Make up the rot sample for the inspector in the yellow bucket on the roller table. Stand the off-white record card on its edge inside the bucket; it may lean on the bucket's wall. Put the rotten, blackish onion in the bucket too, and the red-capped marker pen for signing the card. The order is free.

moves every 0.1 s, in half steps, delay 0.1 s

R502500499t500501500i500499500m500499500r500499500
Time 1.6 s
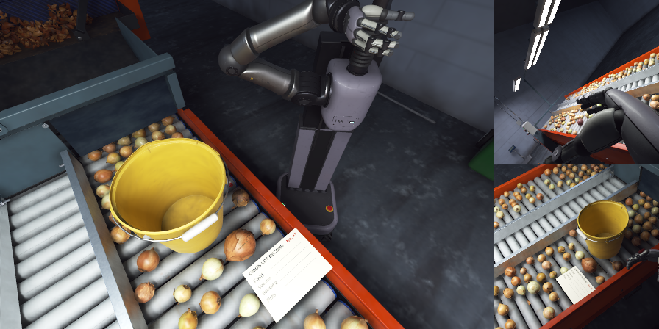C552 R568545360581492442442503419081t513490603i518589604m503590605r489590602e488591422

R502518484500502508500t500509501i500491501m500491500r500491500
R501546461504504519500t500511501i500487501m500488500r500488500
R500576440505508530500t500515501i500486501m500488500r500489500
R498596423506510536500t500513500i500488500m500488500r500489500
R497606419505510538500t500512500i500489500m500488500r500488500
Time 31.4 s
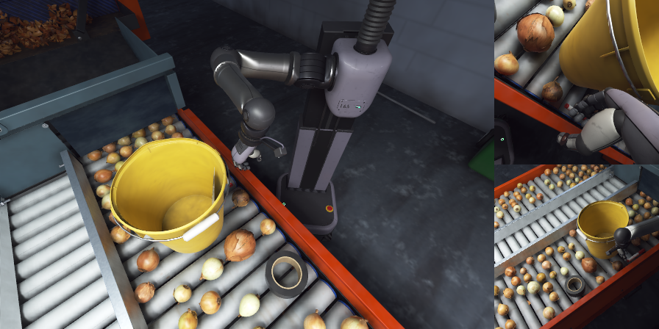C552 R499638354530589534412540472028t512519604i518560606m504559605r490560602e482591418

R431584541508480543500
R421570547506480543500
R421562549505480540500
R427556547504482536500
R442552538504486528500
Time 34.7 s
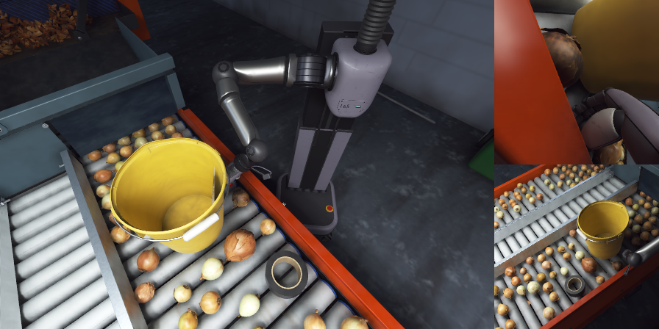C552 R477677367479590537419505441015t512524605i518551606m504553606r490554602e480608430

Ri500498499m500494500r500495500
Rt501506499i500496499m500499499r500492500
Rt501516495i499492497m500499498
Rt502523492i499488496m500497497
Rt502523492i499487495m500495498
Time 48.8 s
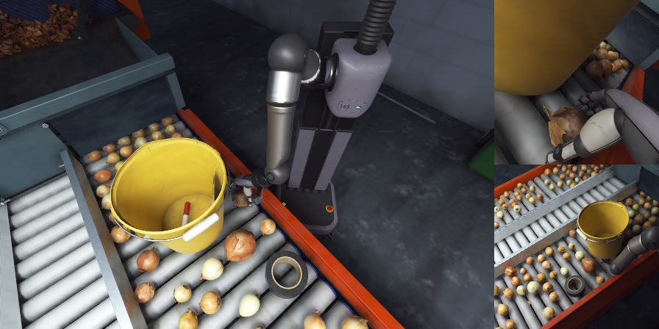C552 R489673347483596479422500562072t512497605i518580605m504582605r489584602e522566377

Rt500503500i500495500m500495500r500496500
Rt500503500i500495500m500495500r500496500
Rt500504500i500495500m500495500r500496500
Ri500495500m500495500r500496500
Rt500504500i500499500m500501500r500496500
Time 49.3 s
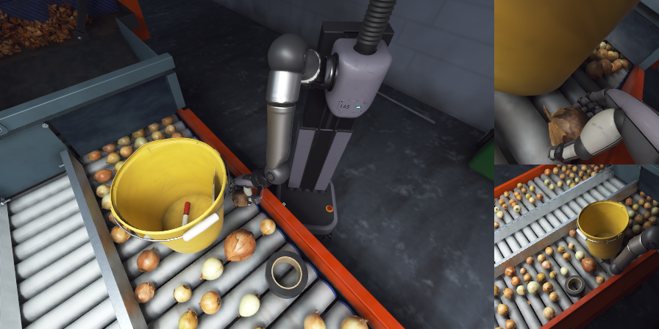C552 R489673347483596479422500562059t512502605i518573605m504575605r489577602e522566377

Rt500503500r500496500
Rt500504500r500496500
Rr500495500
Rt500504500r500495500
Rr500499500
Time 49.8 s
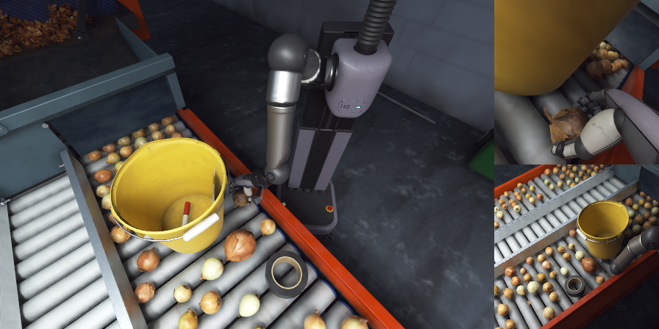C552 R489673347483596479422500562056t512507605i518574605m504577605r489572602e522566377

Rt500504500r500501500
Rt500500499i500499500r500500499
Rt500504500i500496500m500498500
Rt500508500i499494500m500497500
Rt501511500i499493500m500496500r500498500
hold
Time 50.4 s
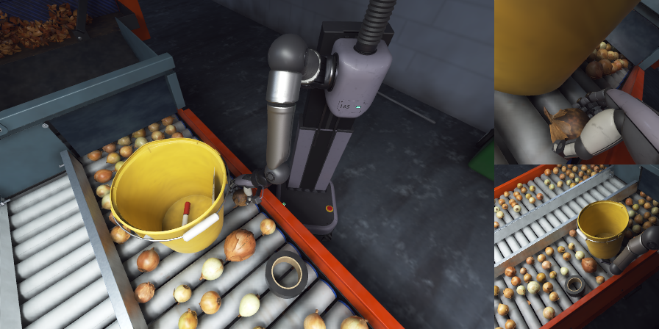C552 R489673347483596479422500562053t513509605i518572605m504576605r489572602e522566377

R504492501t500511499i500493500m500496500r500497501
R503484503i500492500
R503470503
R505458505
R505450505
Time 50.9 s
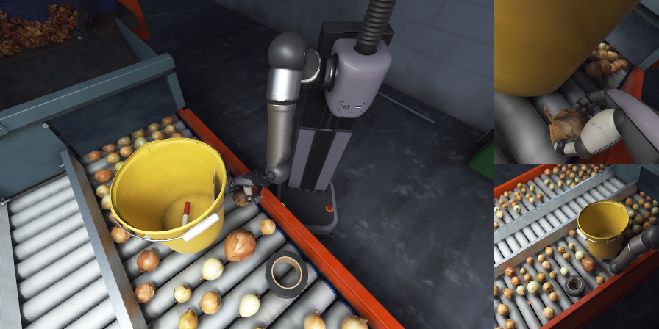C552 R490670347483596479422500562051t513509605i518571605m503575606r489571603e522563379

R505446505
R505450505
R505458505
R505472503
R503484503
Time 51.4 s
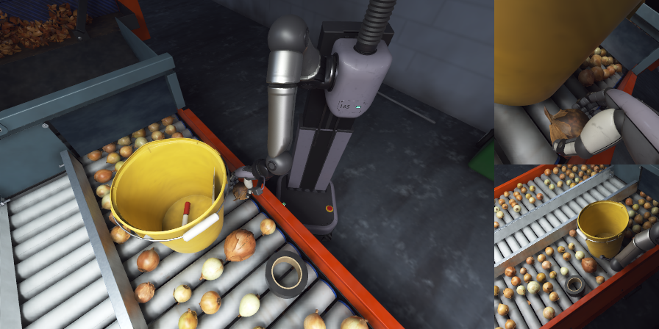C552 R490661348483596479422500562051t513509605i518571605m503575606r489571603e522558385

hold
hold
hold
R511466498
R519434496500500498500
R529400490499500496500
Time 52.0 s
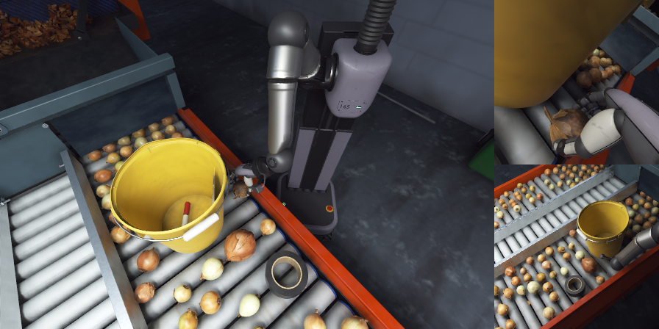C552 R491658348484596479422500562051t513509605i518571605m503575606r489571603e523555387

R536380488500502492500e511448566
R539370483500502492500e511452568
R538364478500502490500e510460564
R533362475500502490500e505468559
R523360473499502487500e503476550
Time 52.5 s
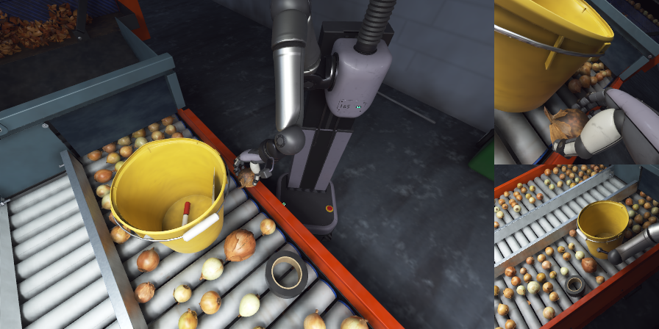C552 R497634344488597479423504563051t513509605i518571605m503575606r489571603e524546400

R505362470499502487500
R487364470499502485500
R458374468499504485500
R432388467497504485500
R407414468497504485500
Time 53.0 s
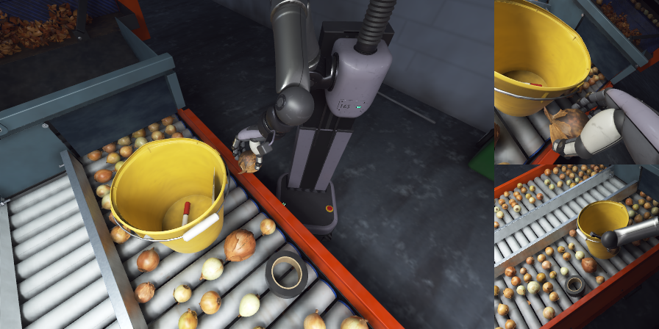C552 R495608338497598479424512564051t513509605i518571605m503575606r489571603e522545405

R388442469495504485500
R379482473495506485500
R378522475495506485500
R390562480495508486500
R407592486495506486500e451562464
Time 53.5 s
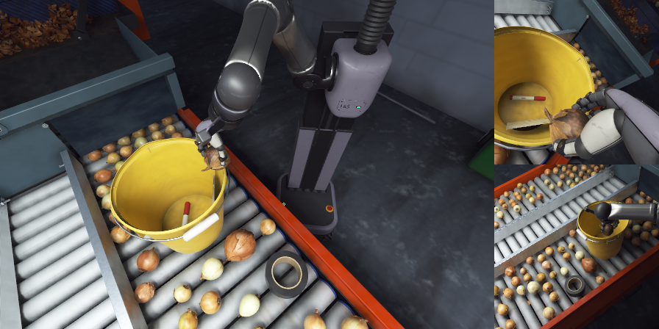C552 R474602332508597476429522566051t513509605i518571605m503575606r489571603e511555398

R428612491495506488500
R444624495495506488500
R457630498495506488500
R467634500495506488500
R473636502496504489500
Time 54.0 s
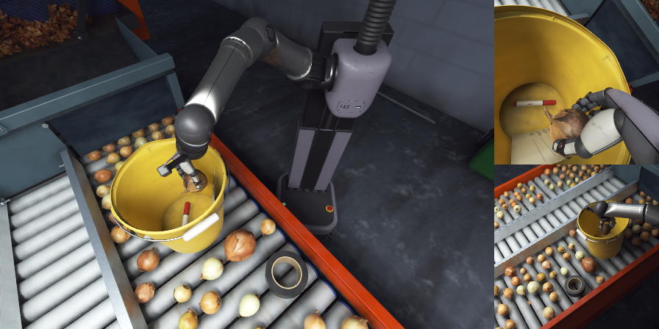C552 R460625330515595472434530569051t513509605i518571605m503575606r489571603e503567393

R477636503496504489500
R479628503496504491500
R481618504496504491500t499511499i499494500r501498499
R483602504497504493500e485558478
R487588503497502493500e491552479
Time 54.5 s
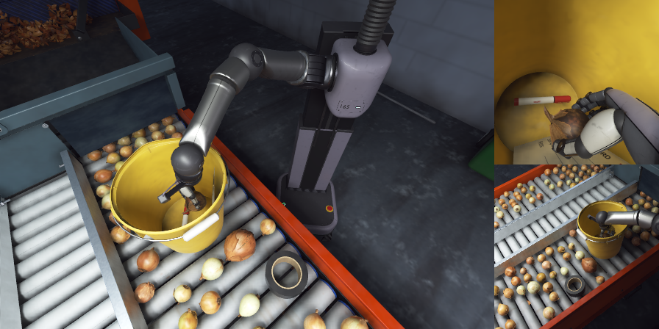C552 R455653330522593470439537570051t512509605i518571605m503575606r489571602e497580390

R491572502
R497556503
R500534502
R501516502
R501504502
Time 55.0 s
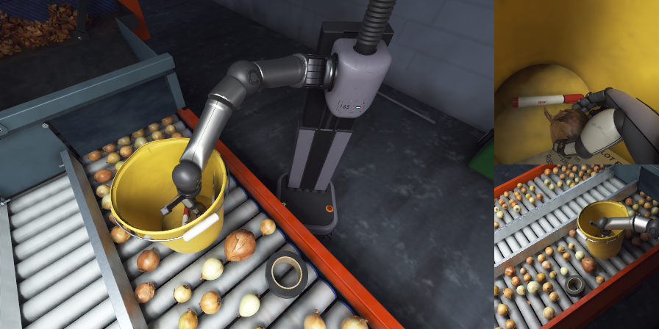C552 R453664330523592469439539570051t512509605i518571606m503575606r489571602e496586387

hold
hold
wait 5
Rt500506500i500497500m500498500r500499500
R503494503t499500500i500499500m500499500r500499500
Rt500498500i500502500m500502500r500502500
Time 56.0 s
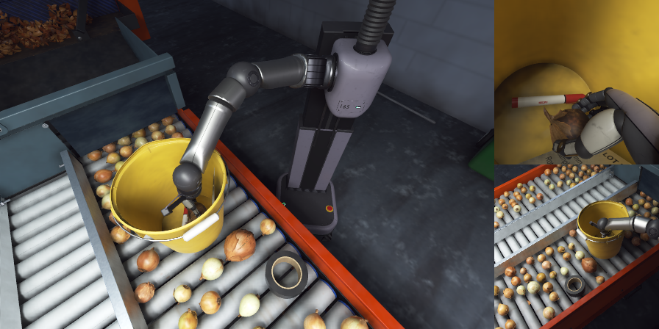C552 R453664330523592469439539569052t512509605i518572606m503575606r489571602e496586387

R503490503t500498500i500503500m500503500r500503500
R501470506t500497500i500504500m500505500r500505500
R500446508t500488500i500510500m500510500r500512500
R504412511i500509500m500507500r500509500
R508388516t501491500m500503500r500507500
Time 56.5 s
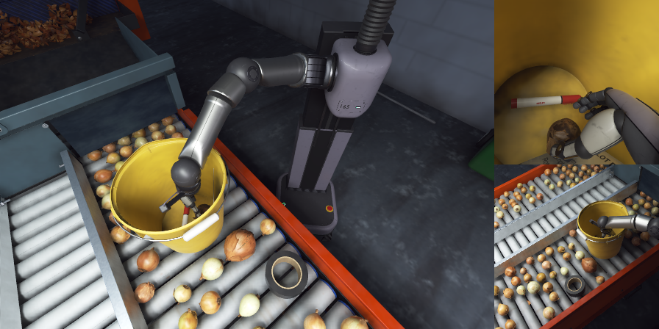C552 R453657331523592469439539569072t512498605i518581606m503584606r489582602e496582390

R514370518
R518362521i500501500
R520360521e516436535
R521360523e521438534
R525360524
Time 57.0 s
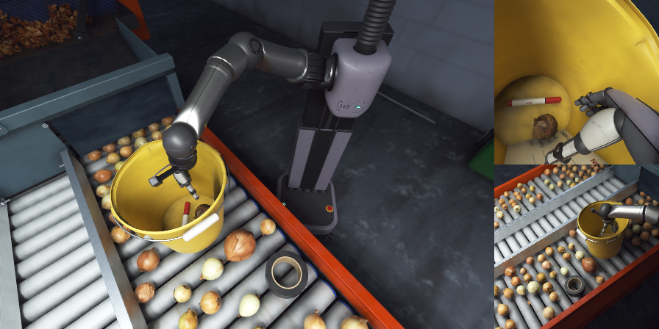C552 R456631335523592469439539569077t513495605i518584606m503584606r489584602e498569397

R526360529
R530364532
R529368534
R530378532
R528390529
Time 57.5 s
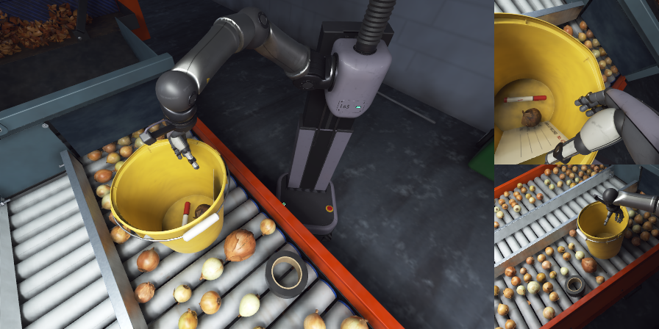C552 R461605340523592468439539569077t513495605i518584606m503584606r489584602e503559404

R525406526
R521422523
R515448516
hold
R505488503
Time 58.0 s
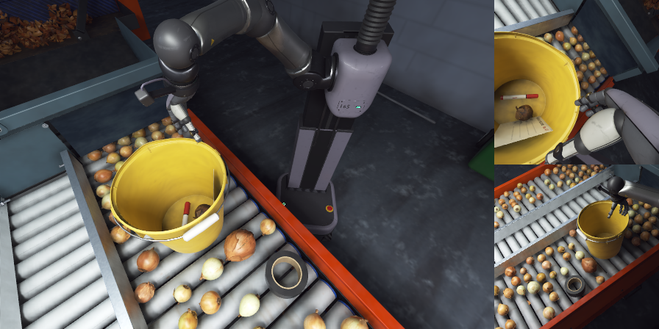C552 R465591344523592469439539569077t513495605i518584606m503584606r489584602e505555407

hold
R504498501500502500500
R504498501
hold
hold
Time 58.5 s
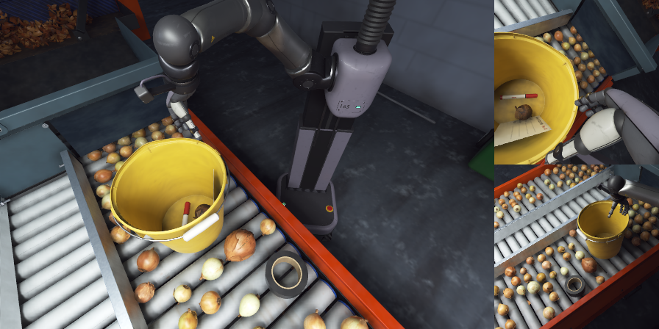C552 R465591345523592469440539570077t513495605i518584606m503584606r489584602e506555407

hold
hold
hold
R502498500
hold
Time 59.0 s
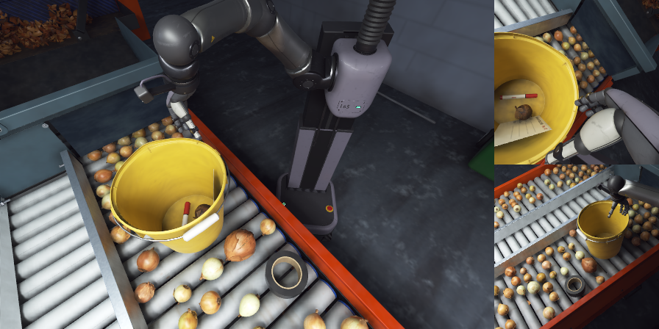C552 R465591345523592469440539570077t513495605i518584606m503584606r489584602e506555407

hold
hold
hold
hold
hold
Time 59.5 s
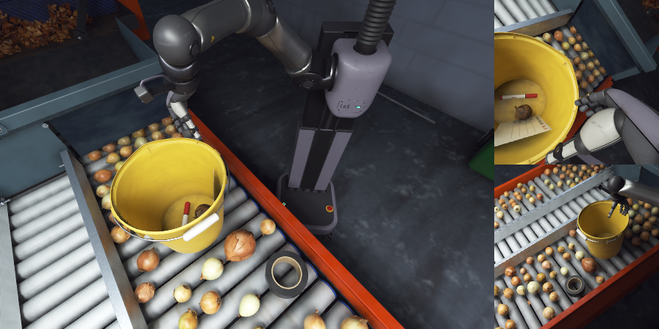C552 R465591345523592469440539570077t513495605i518584606m503584606r489584602e506555407

done
